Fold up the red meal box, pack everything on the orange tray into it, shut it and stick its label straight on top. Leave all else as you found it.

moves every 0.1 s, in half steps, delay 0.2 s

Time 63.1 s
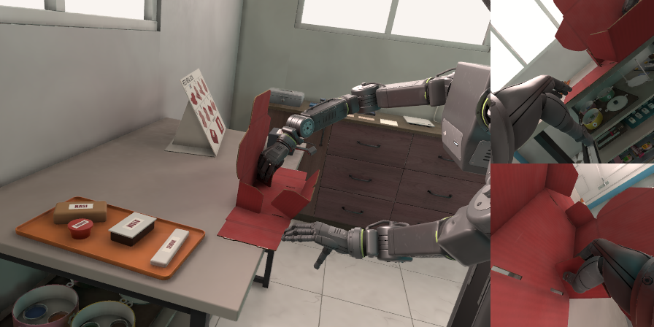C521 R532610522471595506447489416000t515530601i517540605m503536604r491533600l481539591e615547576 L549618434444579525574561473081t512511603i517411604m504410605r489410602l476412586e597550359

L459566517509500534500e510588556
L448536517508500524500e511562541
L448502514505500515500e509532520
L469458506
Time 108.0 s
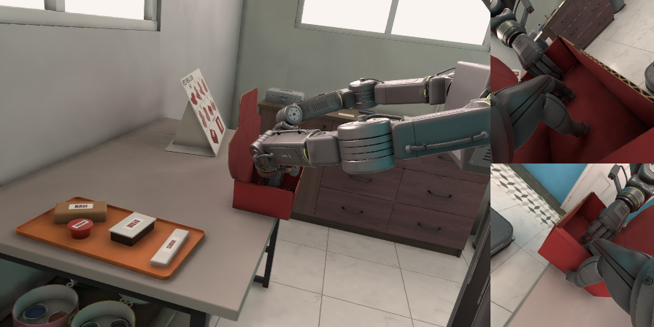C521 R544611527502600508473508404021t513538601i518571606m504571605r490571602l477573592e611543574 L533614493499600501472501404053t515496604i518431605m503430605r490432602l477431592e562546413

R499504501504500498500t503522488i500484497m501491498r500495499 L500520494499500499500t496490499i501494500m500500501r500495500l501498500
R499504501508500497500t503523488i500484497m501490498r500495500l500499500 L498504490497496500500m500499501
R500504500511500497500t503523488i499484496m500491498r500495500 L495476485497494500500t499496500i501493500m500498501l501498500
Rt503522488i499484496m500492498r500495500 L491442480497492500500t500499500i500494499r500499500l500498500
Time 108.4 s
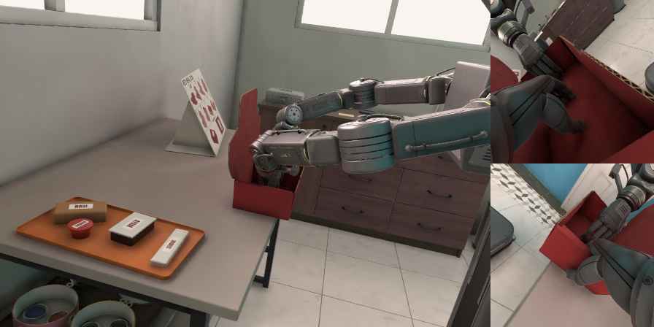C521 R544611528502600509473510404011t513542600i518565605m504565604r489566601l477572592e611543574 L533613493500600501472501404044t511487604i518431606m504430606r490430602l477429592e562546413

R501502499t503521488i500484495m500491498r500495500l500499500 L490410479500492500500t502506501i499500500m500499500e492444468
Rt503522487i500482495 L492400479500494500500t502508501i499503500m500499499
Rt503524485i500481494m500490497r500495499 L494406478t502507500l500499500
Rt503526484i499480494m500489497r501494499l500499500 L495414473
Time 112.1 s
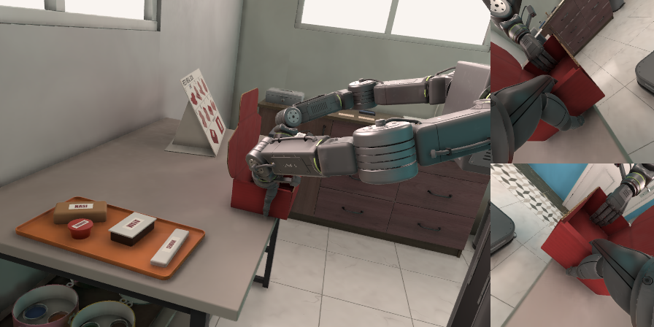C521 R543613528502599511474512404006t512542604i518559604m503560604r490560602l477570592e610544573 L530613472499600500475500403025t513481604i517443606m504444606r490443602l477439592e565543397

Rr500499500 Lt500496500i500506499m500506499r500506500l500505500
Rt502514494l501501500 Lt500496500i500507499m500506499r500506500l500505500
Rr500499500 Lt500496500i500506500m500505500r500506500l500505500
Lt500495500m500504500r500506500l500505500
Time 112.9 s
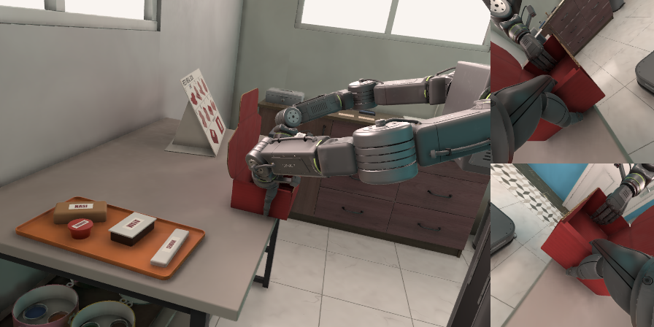C521 R543613528502599511474511404006t512541604i518559604m503560604r490559602l477571592e610544573 L530613472499600500474500403008t513476605i518456606m504454605r490455603l476452592e565543397

Lt501484495l501502499
L497500503i500505498
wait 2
R500524506 L494500506506500497500
R496518507499502499500 L492500509510500496500
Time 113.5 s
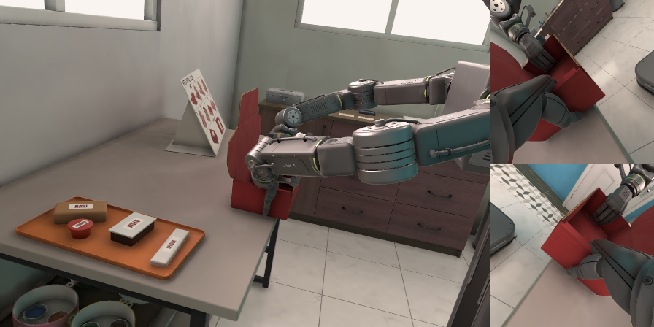C521 R543613528502599511474511404006t512541604i518559604m503560604r490559602l477571592e610544573 L530613472499600500474500403005t513474604i518456604m503456604r489456602l476456592e565543398

R485512510499506499500 L482500513514498494500t501485495
R469508515497508500500 L471502519513494495500i499504499
R452506521499510499500 L455502527508490497500i499503499m500501500
R440506528499512499500 L447500532504486498500
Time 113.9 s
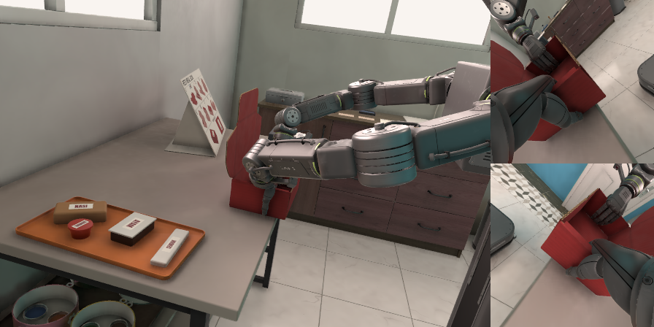C521 R542613528502599511473511404006t512541604i518559604m503560604r490559602l477571592e610544573 L529613473501600504474505404006t513475604i518457604m503456604r489456602l476456592e565545398

R434506531499514499500t502514494r500499500l500501500 L441500533503484500500i500502499
R433506533497514500500 L441500533503484500500i500501500
R439506530497514500500 L446500528503486500500
R450506527496514499500l500501500 L455502524503486500500
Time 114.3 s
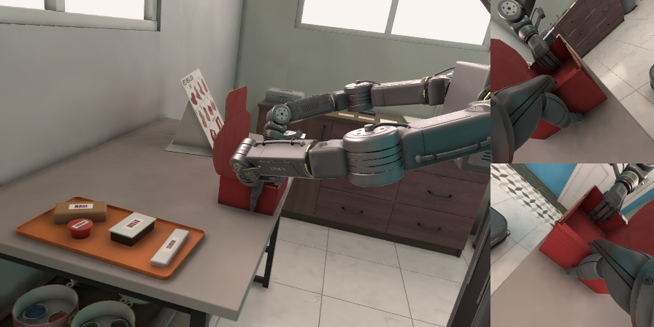C521 R533613532503599511468511406007t512540604i517559605m503560604r490559602l477571592e605545567 L520613478502600508480508402006t512476605i517458604m503456605r489456602l476455592e564547406

R469506518 L472502515t503483495i500501499
L487502507
hold
Li500499500
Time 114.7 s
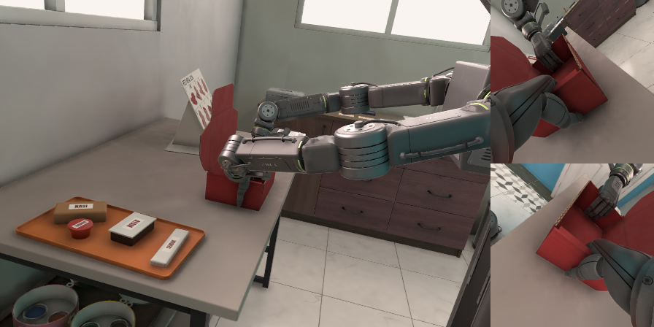C521 R523613537503599511463511408008t512538605i517558605m503559604r490559602l476573592e599546557 L512613482502600508486508401006t511476605i517458604m503456605r489456602l476454593e563549416

R503508503496504499500
Li500504499
R504508501492504500500t502513495i500501500m500501500r500499500 L499502499501496499500t502491498i500502499r500501499l500502499
R504508498484504502500t501498499i501503500m500503500r500502500l500499500 L496502499499496499500t499500500i500499500m500501500r500501500l499500500
R506508497476504505500t500481500i501506500m500505501r500505500l500498500 L491502497497496500500t500501500i500498500m500499500r500499500l500499500
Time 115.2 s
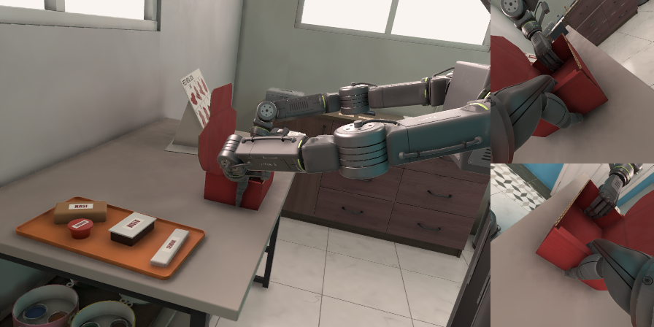C521 R523613537502599511463511408008t512538605i517558605m503559604r490560602l476573592e599546556 L511613483501600508487508401006t512476605i517459604m503456605r489456602l476454593e563549417

R506508497472504506500t501478499i500506500m500505501r500506500l500496499 L491504497497498500500t500501500i500497500m500498500r500498500l500498500
R507510498476502508500t500478499 L493506496497498500500t500502500m500497500r500498500l500498500
R507516501t500488499l501498500 L496512499t500503500i500497501m500497500r500497500l500498499
R507522501t500496500 L499518499t501506499i500489501m500488500r500490499l500491499
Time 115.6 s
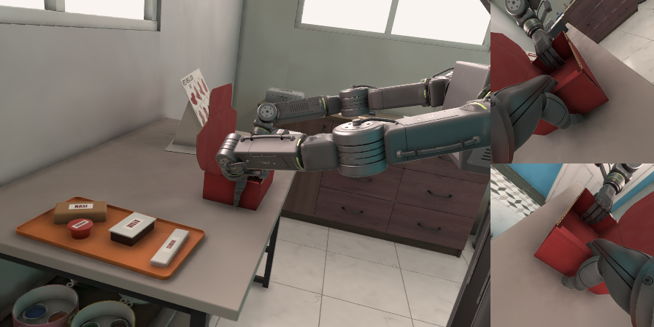C521 R523613535499600500462500407032t513520605i518565605m503565605r490565602l476569592e600548557 L510613483501600506487506401010t511478605i517456604m503455605r489453603l477452593e563548418

R507526501 L500522500t501510499i500483501m500486500r501486499l501482499
R506526503 L501522499i500483501m500484501r501484500l500485500
Lt501504500m500490500l501489499
Li500495500r500495500
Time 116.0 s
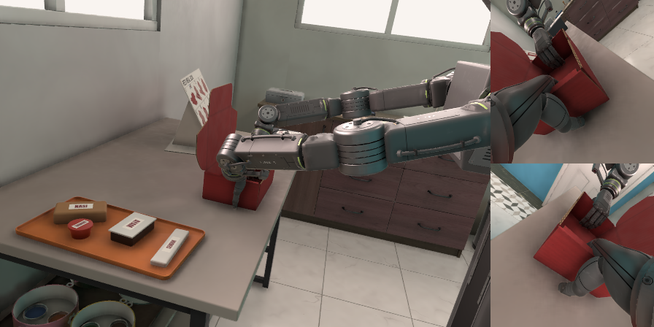C521 R523613534496600497463496407040t513513605i517565605m503565605r490566602l476568592e600550556 L510614483499600506487505401031t512486604i518443605m503442605r489442602l477438592e563549420

R506524506 Lt500499501i500497500m500498500l501498500
Ri500500501 L501518499498498493500i500497500
R506524506 Lt500499500
Ri501500501 Li500499500
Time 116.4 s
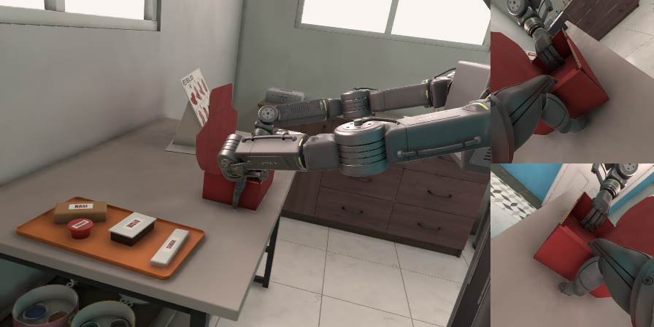C521 R523614534496600497463495407040t513513605i517565605m504565605r490566602l476568592e600550555 L510614483498600506487506401041t513488605i518435605m503435605r489434602l477432592e563549421

Li500501500
R506522506t500498500i501504500m500503500r500503500l501503499 L503514497t500502500i500497500m500497500r500497500l500497500
R506508506t500493500i501510500m500508500r500508500l502506500 L501494496t500508500i500492500m500491500r500492500l500493500e496490496
R507490507t500493500i501512500l502505500e506488522 L501468496t500509500m500492500r500493500e491474483
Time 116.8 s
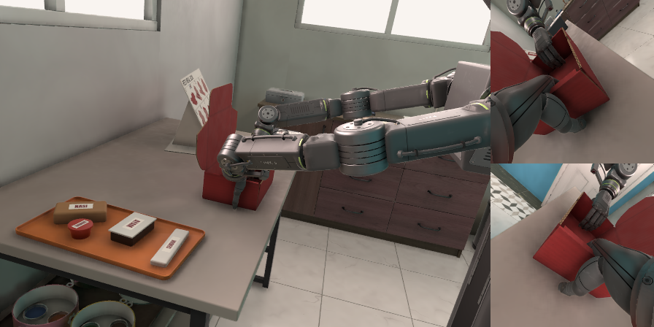C521 R522613534496600496462495408040t513513605i517565605m503565605r490566602l476568592e600550555 L510614483498600506488505401041t513488604i518434605m503434605r489434602l477432592e563549421

R507466507 L501436496t500505500i500496500m500496500
R509442505497502497500i500501500l501502499 L503408494t500501500
R509424503i499498500 L505398486501496499500
R509420503i499497500 L505406472501490499500
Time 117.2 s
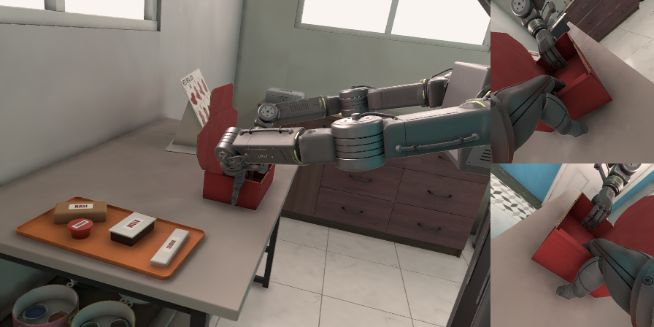C521 R522611535497600496462496408056t513506605i518576605m503573605r490573602l477573592e601549559 L509608483500600505488505401056t512495604i518426605m503427605r489427602l476425592e562545417

R507426501499504499500 L500426453499480499500
R507432501499506499500l500499501 L496448435499472499500e507460429
R510442501500512500500 L494464417497464497500e515464418
R516454504501516499500l500500501e516472532 L493474405497460497500e523468415
